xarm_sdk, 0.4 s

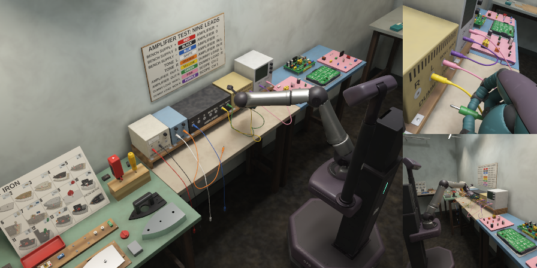R 619 132 906, 41 -10 -91, 1 -99 12, 0, tips 18 35 106, 19 55 108, 7 45 63, -10 43 56, -22 42 51. Base. Camera -496 1310 2113, 60 -46 -65, -65 -76 -6
arm.set_servo_cartesian([619.4, 131.6, 905.6, 172.5, -23.9, 3.9])
arm.set_gripper_position(2)
arm.move_thumb(17.8, 34.8, 105.8)
arm.move_index(18.7, 55.2, 107.5)
arm.move_middle(6.6, 44.8, 62.7)
arm.move_ring(-10.0, 43.3, 55.7)
arm.move_little(-21.9, 41.9, 50.6)
base.move(0.0, 0.0, 0.0)

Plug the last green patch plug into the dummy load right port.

arm.set_servo_cartesian([630.4, 131.3, 904.5, 172.5, -22.5, 2.8])
arm.set_gripper_position(0)
arm.move_thumb(17.8, 41.8, 102.8)
arm.move_index(19.7, 48.2, 103.5)
arm.move_middle(6.6, 44.6, 63.3)
arm.move_ring(-10.1, 43.5, 55.6)
arm.move_little(-21.4, 41.4, 50.9)
base.move(0.1, 0.1, 0.0)
